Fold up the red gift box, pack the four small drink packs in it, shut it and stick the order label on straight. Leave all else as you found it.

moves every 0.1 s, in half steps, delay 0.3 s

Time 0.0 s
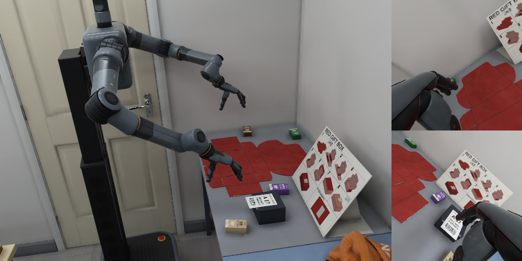C525 R511694552500600499598500519096t517487622i529606624m506607625r482607621e416599519 L532672678499600500402499480096t517513622i529394624m506393625r482393621e448604738

hold
B499500496
B496500486
B493500472
R496500495 B490500458
L497496493 B487501447
B484501438
R497498497 B482501431
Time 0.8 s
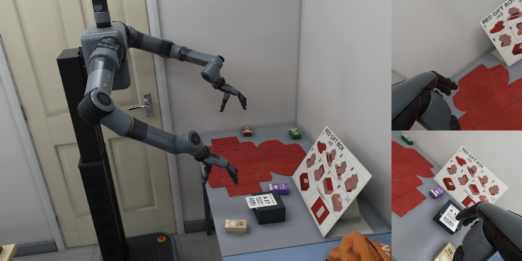C525 R506694547500600499599500515096t517487622i529606623m506607625r482607621e410599517 L532673672499600500401499484096t517513622i529394624m506393625r482393621e450604735

B481501428
L498500501 B480501425
B480501426
R498500501 B481501429
R498500501 B483501435
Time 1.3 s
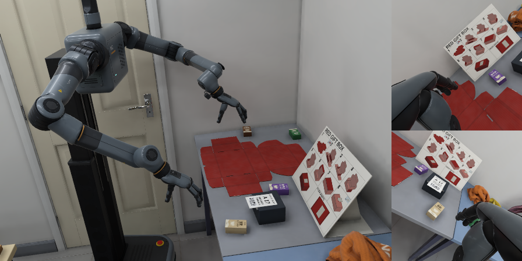C525 R467694517500600499599500489096t517487622i529606623m506607625r482607621e372598514 L525672631499600500401499511096t517513622i529394624m506393625r482393621e462604716

L501500502 B486501443
B488501454
R505500502 L504502505 B491501467
B494500481
R505500502 L504500505 B499500493
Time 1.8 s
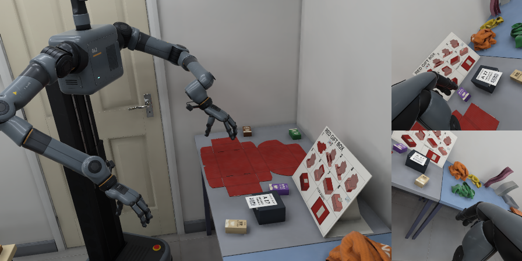C525 R425694500500600499594499465096t517487622i529606623m506607625r482607621e331599521 L509672596500600501406500535096t517513622i529394624m506393625r482393621e470604693

R505500502 B508500499
L504502500 B520500498
R508502499 B532500495
B542500492
B551500491
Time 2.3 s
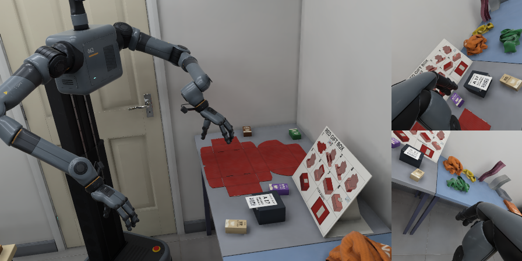C525 R418694498501600499592499460096t517487622i529606623m506607625r482607621e321599525 L507672590500600500408500539096t517513622i529394624m506393625r482393621e472604687

B557500490
B560500489
B561499489
B558499489
B552500492
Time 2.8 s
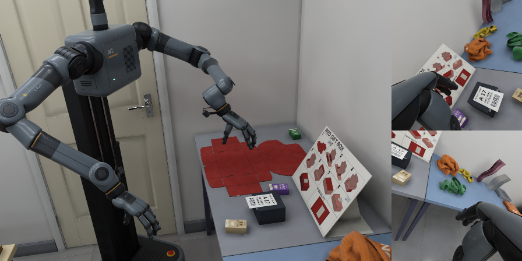C525 R439694485500600499591500458096t517487622i529606623m506607625r482607621e341599516 L530672574500600501409499542096t517513622i529394624m506393625r482393621e495604674

B543500494
B533500494
B521500496
L492494506
B499500506
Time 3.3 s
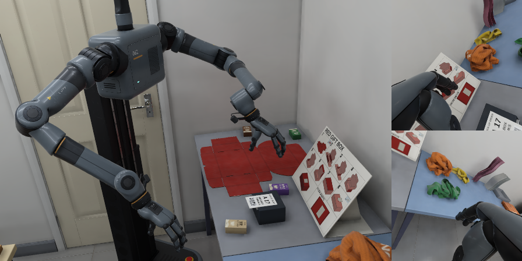C525 R460695471500600500589500454096t517487622i529606623m506607625r482607621e363599505 L554673557499600501411499545096t517513622i529394623m506393625r482393621e523604658

B495500517
B491500530
L503500503 B488500541
R505500502 L504502505 B485499550
R503498503 B482499558
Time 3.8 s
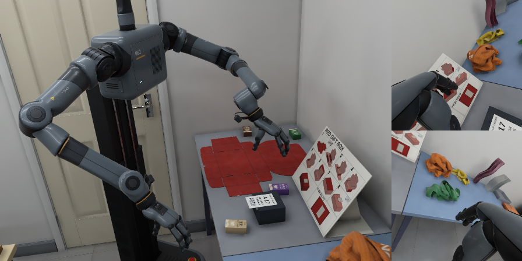C525 R464694471500600499590500456096t517487622i529606623m506607625r482607621e368599502 L556672559500600501410500543096t517513622i529394623m506393625r482393621e527604656

B480499565
R496498502 L495496502 B478498570
B476498576
L501500502 B475498578
R501500502 B475498578
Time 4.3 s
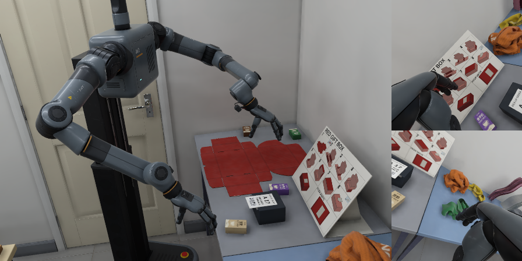C525 R485694488500600499597500476096t517487622i529606623m506607625r482607621e383599498 L557672593499600500403499523096t517513622i529394623m506393625r482393621e509604680

B476498577
B476498575
R497500499 B477498570
B479498565
L498498496 B482499557
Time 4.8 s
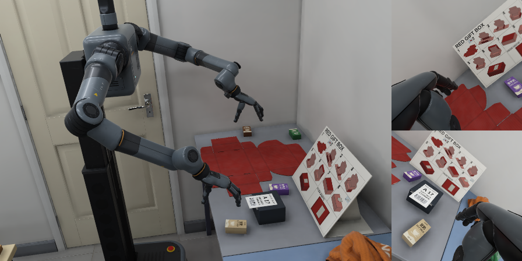C525 R507694518500600499600500506096t517487622i529606623m506607625r482607621e406599497 L545672640499600500400499494096t517513622i529394623m506393625r482393621e473604708

B484499549
R503502497 B487499539
B490499530
B494499519
R499500498 L503500497
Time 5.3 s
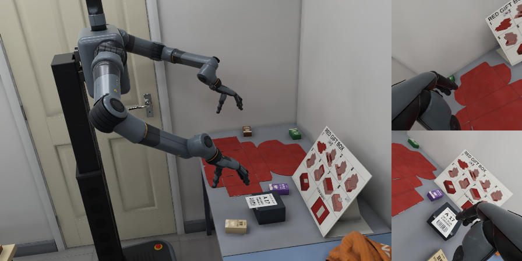C525 R516694544501600499596500528096t517487622i529606623m506607625r482607621e424599502 L526672671500600500404500472096t517513622i529394623m506393625r482393621e439604722

hold
R501502497
hold
hold
hold
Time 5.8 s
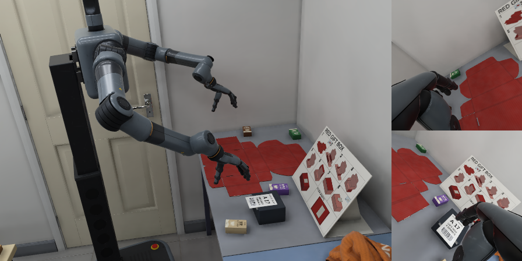C525 R518694549501600499595500532096t517487622i529606623m506607625r482607621e429599503 L522672676499600500405500467096t517513622i529394623m506393625r482393621e430604725

B500500500
L498502496497500499500
L499504487491496500500
L496508476481492502500
L492512462469486503500e497510497
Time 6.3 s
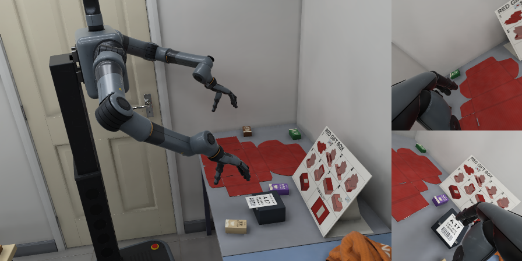C525 R517694548501600499595500532096t517487622i529606623m506607625r482607621e428599503 L522672676500600500405500467096t517513622i529394623m506393625r482393621e430604724

L490514450456480505500e494512496
L490512439445474505500e491518495
L490508430435468507500e488526492
L492500425426460511500e485530491
L500488423417450516500e482532490
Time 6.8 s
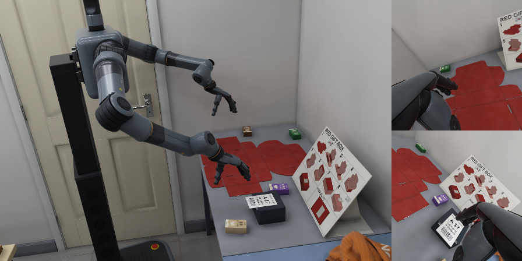C525 R518694548501600500595500532096t517487622i529606623m506607625r482607621e428599503 L520675665499596472411487457096t517513622i529394623m506393625r482393621e429607724

L507476429410442519500e479534488
L519462441400434521500e476536487
L536440458390426524500e474538486
L556414483380420526500e475538483
L575386515373420520500e478534481
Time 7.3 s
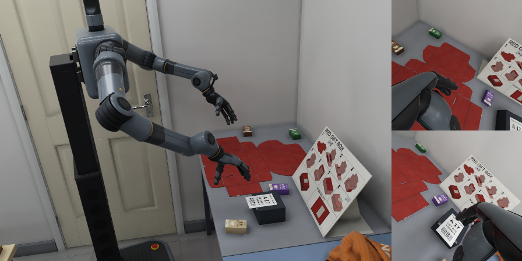C525 R518694548500600500595500532096t517487622i529606623m506607625r482607621e428599503 L521670643518551416439439450096t517513622i529394623m506393625r482393621e425615721

L586366553372420512500e481528482
L584354589374420507500e487524482
L575346617373424500500e493520479
L558338632371430492500e502514475
L538338637372434490500e511510471
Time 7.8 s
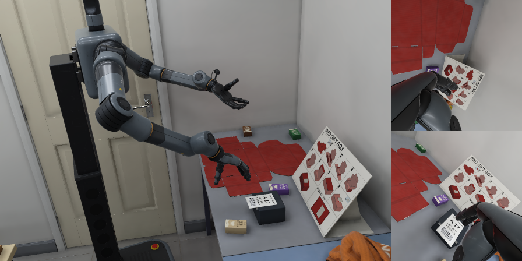C525 R518694548501600500595500532096t517487622i529606623m506607625r482607621e428599503 L542638648577465447469406517096t517513622i529394623m506393625r482393621e420623716

L516342631373442485500e520506467
L498362622375448486500e528502465
L483394609377454490500e532496464
L473438596380460497500e528494465
L469484582383464504500e526494471
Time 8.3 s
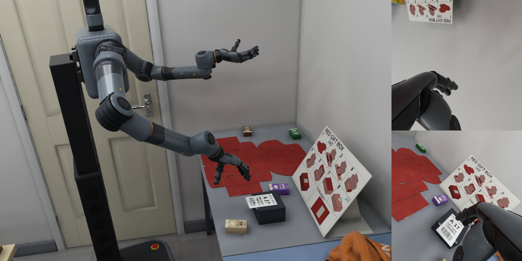C525 R518694548501600500595500532096t517487622i529606623m506607625r482607621e428599503 L553596688574460555434473570096t517513622i529394623m506393625r482393621e422626710

L471528568388468514500e521494478
L475560551397472520500e516494486
L474574534409476526500e510494493
L472578519420480527500e505496498
L469572505429482528500e504496500
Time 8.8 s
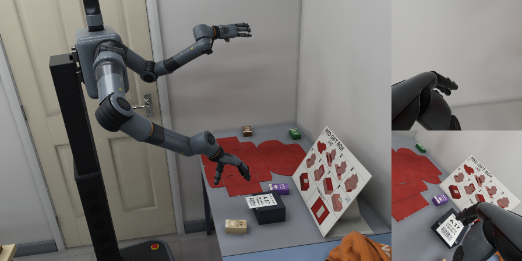C525 R518694548501600500595500532096t517487622i529606623m506607625r482607621e428599503 L545594711546545577412534533096t517513622i529394623m506393625r482393621e429625703

L470562496437484526500e503496501
L471550489445486525500e503496501
L472540486453490523500e503496501
L475530487463492521500e503498501
L479520488472494517500e503498501
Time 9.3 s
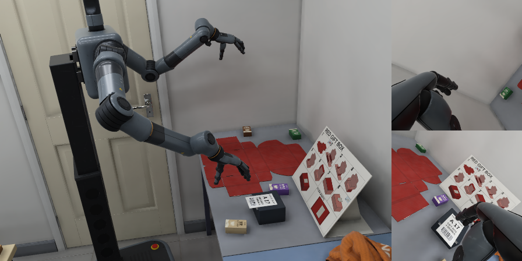C525 R518694548501600500595500532096t517487622i529606623m506607625r482607621e428599503 L536615712518593532402521495096t517513622i529394623m506393625r482393621e430624702

L484514490479496512500e501498502
L488508492486498508500e501498502
L492504497494498505500
L497500499
hold
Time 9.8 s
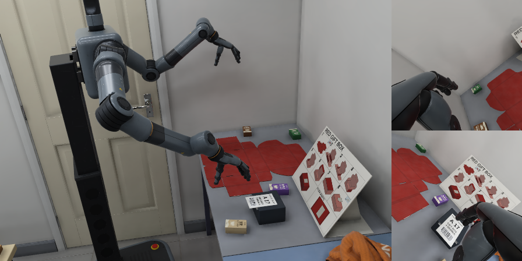C525 R518694548500600500595500532096t517487622i529606623m506607625r482607621e428599503 L530623708502600503401503486096t517513622i529394623m506393625r482393621e431623702

hold
R532466523500506500500
R563432546500512500500
R576418556500516500500
R574420557500516500500
R575418554500514500500
